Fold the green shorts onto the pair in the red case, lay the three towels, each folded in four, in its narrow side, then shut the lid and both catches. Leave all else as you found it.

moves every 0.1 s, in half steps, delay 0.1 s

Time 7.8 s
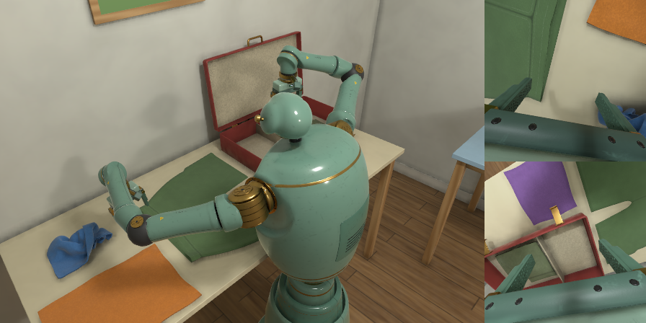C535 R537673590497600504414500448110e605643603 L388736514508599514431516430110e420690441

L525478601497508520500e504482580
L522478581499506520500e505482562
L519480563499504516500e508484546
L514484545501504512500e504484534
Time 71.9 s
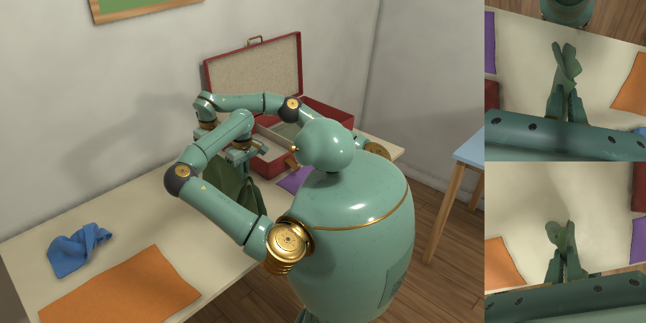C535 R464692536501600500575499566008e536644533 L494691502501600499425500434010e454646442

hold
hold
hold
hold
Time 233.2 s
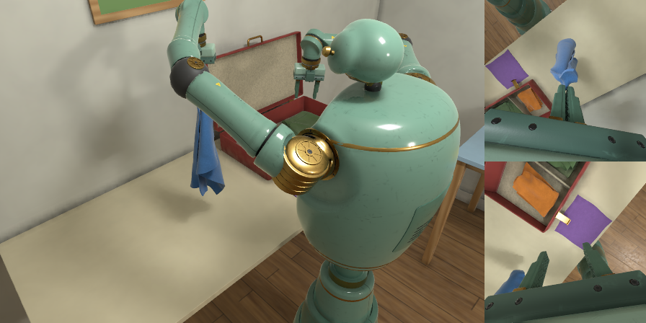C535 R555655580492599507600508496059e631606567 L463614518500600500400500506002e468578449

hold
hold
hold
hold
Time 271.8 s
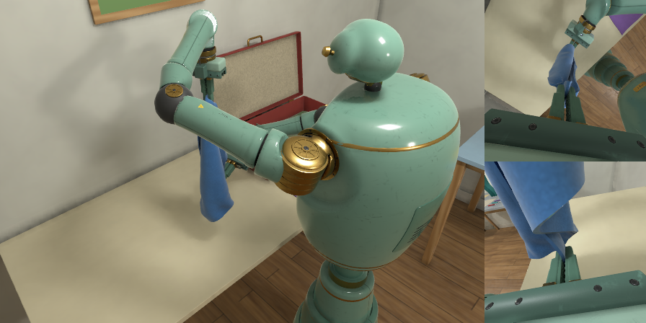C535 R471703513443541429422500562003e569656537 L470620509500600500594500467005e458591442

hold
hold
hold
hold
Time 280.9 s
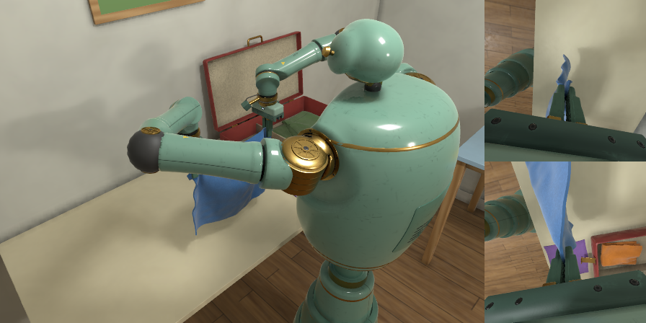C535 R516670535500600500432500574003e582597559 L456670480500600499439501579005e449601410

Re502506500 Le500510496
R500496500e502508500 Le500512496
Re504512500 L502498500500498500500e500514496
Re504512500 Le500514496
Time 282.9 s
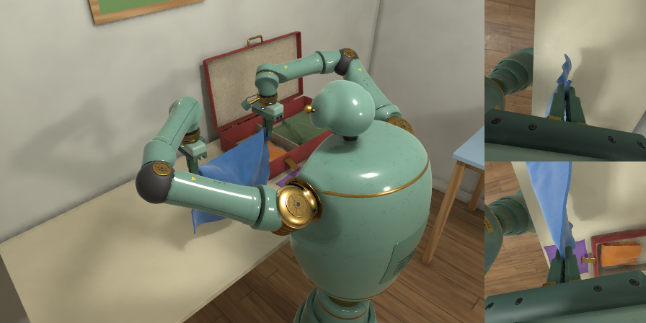C535 R516670535500600500432500573003e584614560 L456670480500600500438500579005e449621408

Re500520500 Le502520502
Re500514500 L500500500e502516502
Re500510500 Le502510502
R500502500
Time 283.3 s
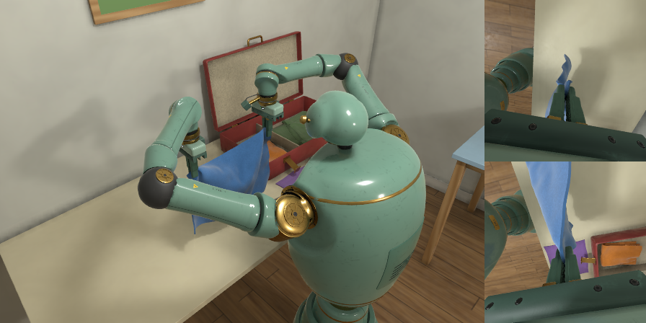C535 R516670535500600500432500573003e584618559 L456670480500600500438500579005e449625409

Re500506500 L500502500e500506502
hold
hold
hold
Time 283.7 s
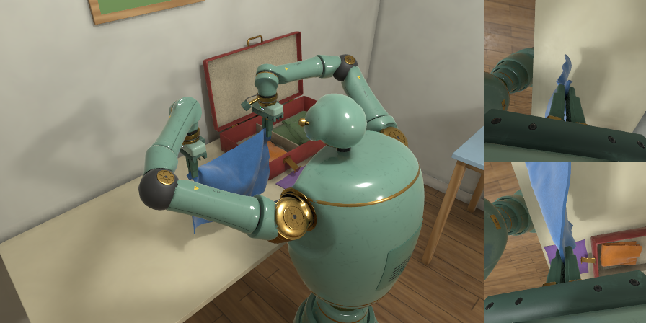C535 R516670536500600500432500573003e584619559 L456670480500600499438500579005e449626409

R502500498
hold
hold
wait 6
R500508500e498512504 L500508500e496514502
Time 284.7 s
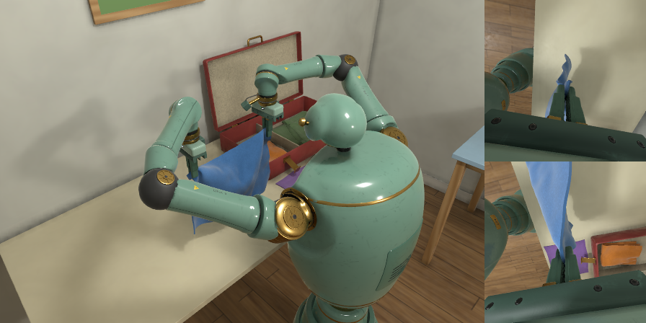C535 R516670535500600500432500573003e584619559 L456670480500600499438500579005e449626409

R498524502e496530510 L500524502e488538505
R498538502e493546516 L498538504e484556507
R498546502e493552518 L498546502e484562507
R500544500e493550516 L500544498e484558505
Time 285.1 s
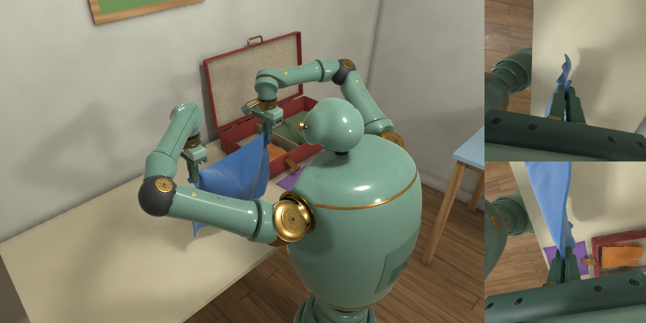C535 R515676536500600500432500573003e583625561 L456675480500600499438500579005e447634410

R502532498e495542514 L502532498e488548503
R504516496e498526508 L504516496e492530502
R504502496 L504502498
hold
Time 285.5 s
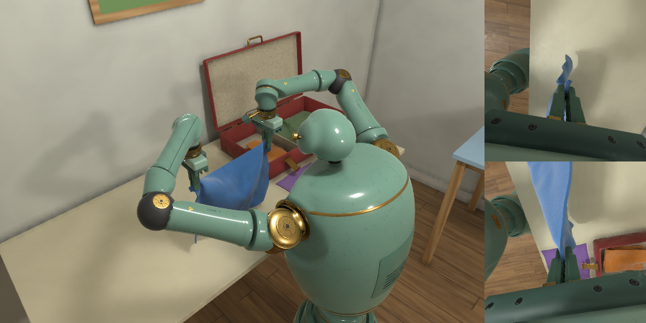C535 R515683536500600500432500573003e582634564 L456683480500600499438500579005e444644411

hold
hold
hold
R500500500
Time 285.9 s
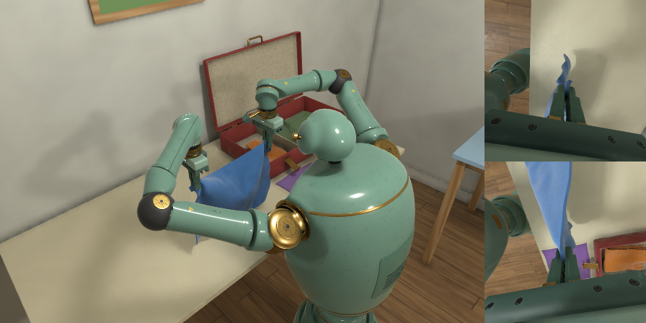C535 R516683535500600500432500573003e582634564 L456683480500600499438500579005e444644411

hold
hold
hold
hold
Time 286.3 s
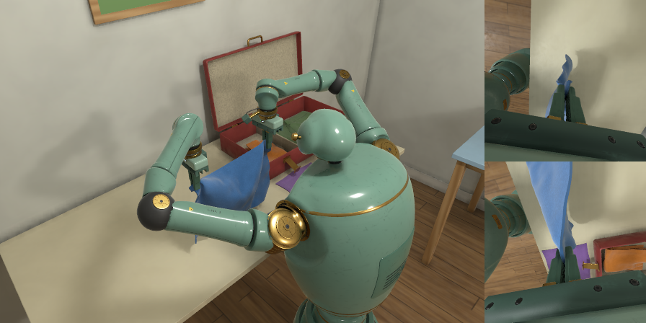C535 R516683535500600500432500573003e582634564 L456683480500600499438500579005e444644411

hold
hold
R513500487 L511500485
R525502473 L523502471
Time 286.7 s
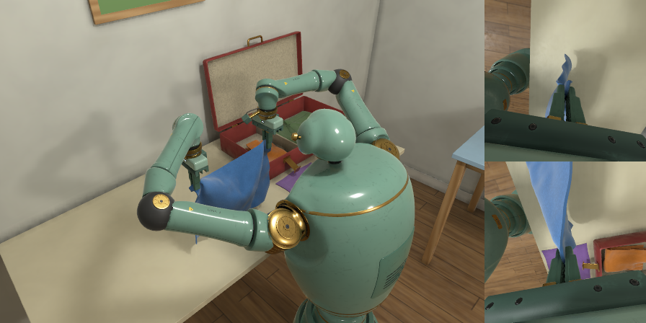C535 R516683535500600500432500573003e582634564 L456683480500600499438500579005e444644411

R532504468 L528502465
R532504470 L528504467
R527506471 L526506469500500498500
R525508471 L523508471e507498470
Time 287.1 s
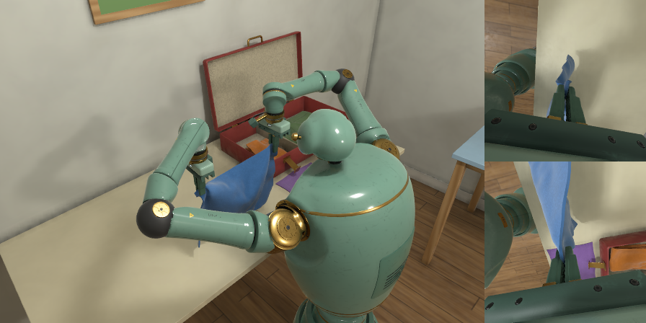C535 R522684529500600500432500573003e585634565 L461684473499600500438500579005e445645405

R525510473 L521508473e509494474
R523512479 L519508475
R517512485 L515512481
R513514489 L509514488
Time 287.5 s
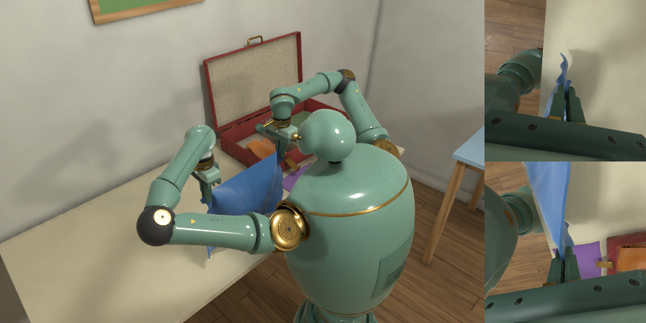C535 R527686524500600500432500574003e586635566 L466686467500600500438500579005e447645399

R504516496 L502516496
R496520506 L496518504
R485524517 L483524515
R477526529 L473528527
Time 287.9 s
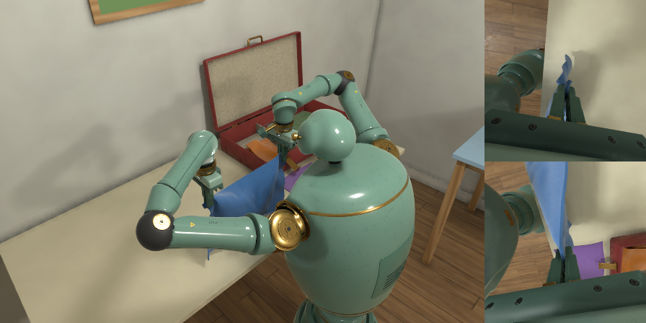C535 R528690523500600500432500573003e586637567 L467689466500600500438501579005e446647399

R470530537 L466530534
R468532540 L464532538
R468534542 L462534538
R468536540502500502500 L464536536504500502500
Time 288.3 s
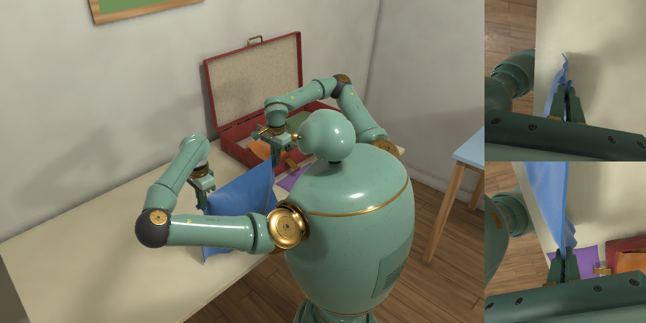C535 R522697531501600500432501574003e584641569 L460696473501600499438501579005e443650404

R468540538 L466540534
R470540537502500502500 L466542534
R468544536 L466544536
R468546538502500502500 L466546538502500502500
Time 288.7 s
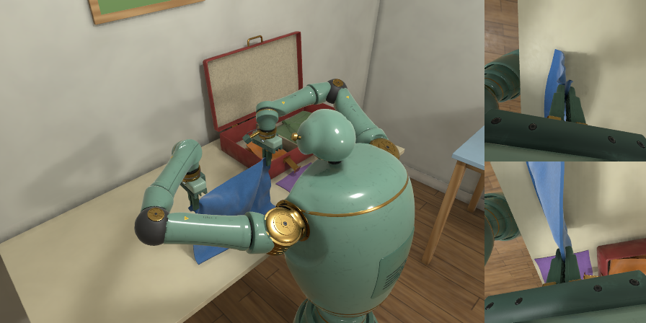C535 R515706539500600500432500573003e580646570 L452705481500600500438500579005e441655410

R468548538 L464548538
R466546538502502502500 L466548536504498502500
R466548538 L466548536
R466546538502500502500 L466546538502500502500e496520534
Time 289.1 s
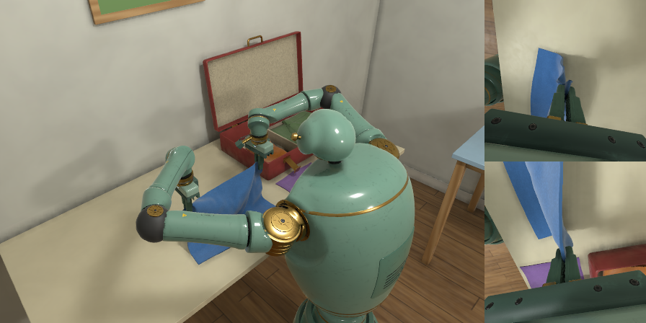C535 R507716548499600501432499574003e576652570 L444716490500600501438499579005e439660417

R468546538 L466546538502500502500e498518536
R468544536504500504500 L466544536504500504500
R468542534 L468542534
R470540535 L468540534
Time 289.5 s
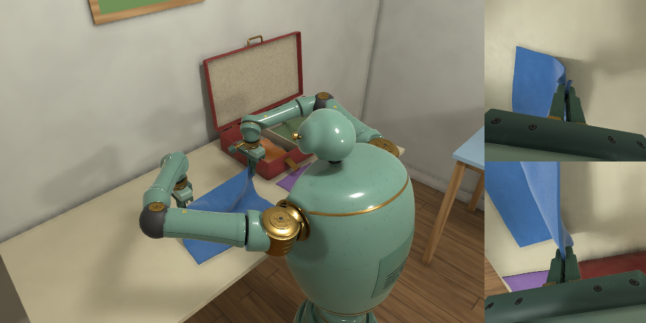C535 R499727556498600502432497573003e570659570 L436726498499600502438498579005e438665425

R470540535502500502500 L468540536504500502500
R470538533 L470538535
R470536531504500504500 L472536533
R472534531 L472536531504500504500
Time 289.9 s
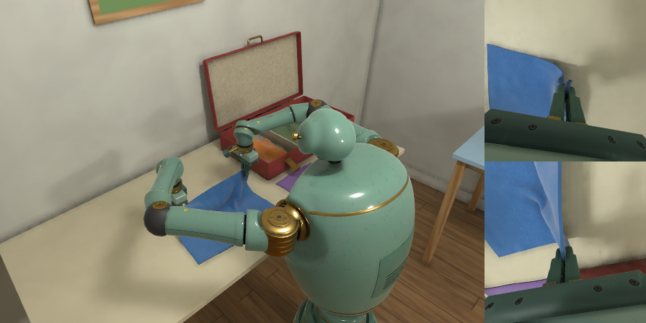C535 R492736564498600503432496573003e565666567 L429736505498600503439496579005e439671432

R475534529 L474534531
R475530527502500502500 L475530529
R477528527504500502500 L477528527
R479528525 L479528525504498502500
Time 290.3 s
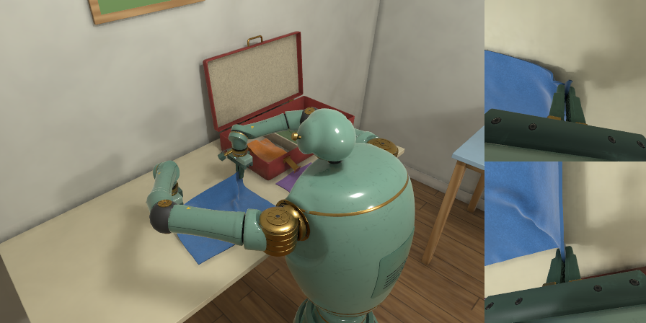C535 R486744570496600504432494573003e559672564 L423743512497600504439495579005e440676440

R479524521502500502500 L481524523
R481524519 L481522521502500502500
R481520519502500502500 L483522521
R483518517 L485518517502500502500
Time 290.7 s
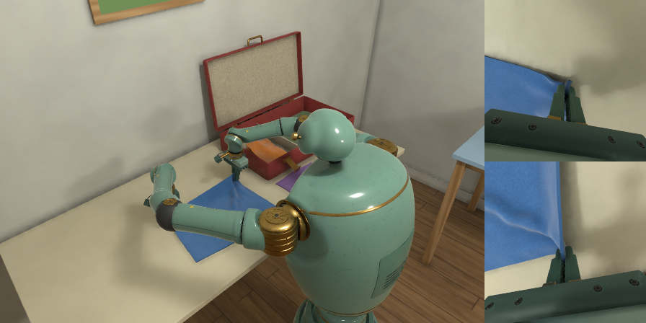C535 R482750575495600505432493573003e554678559 L419749517496600505438493578005e442680447

R492510510 L492510510
hold
hold
hold
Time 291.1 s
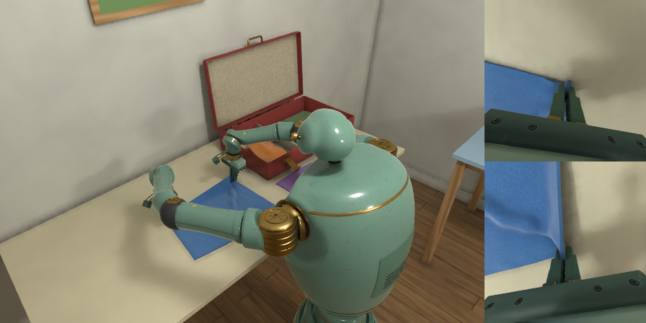C535 R480753578495600505432493573003e551681556 L416752520495600506438493578005e444683450

hold
R500498500502500500540 L500498500500500502540
R500498500502500500540
R500500500500500502531
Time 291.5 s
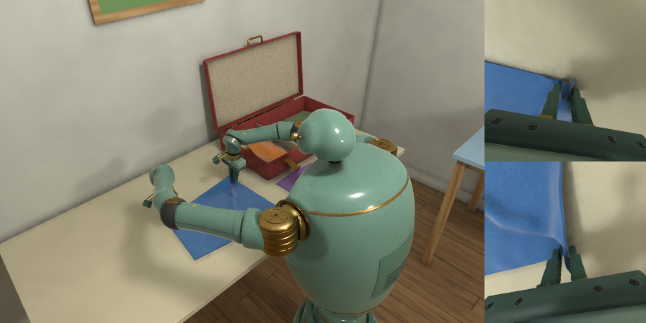C535 R480752578495600506432492573043e551680556 L416752520495600506439492579045e444682450

R500500498
hold
hold
R500496500 L500498498
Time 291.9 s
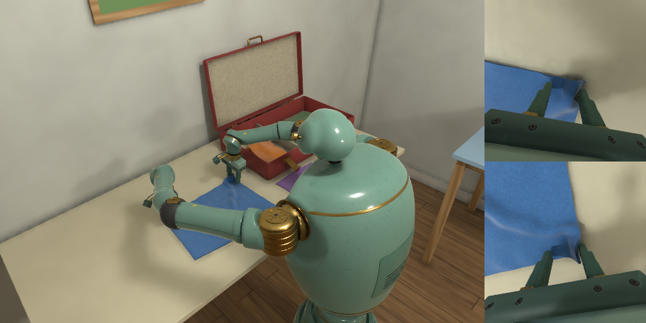C535 R479753578494600506432492573045e551680557 L416752520494600506439492579045e444682450

R500486502 L500486500
R500474500 L498474502
R500464500502500500500 L498464502
R500462500 L498460502
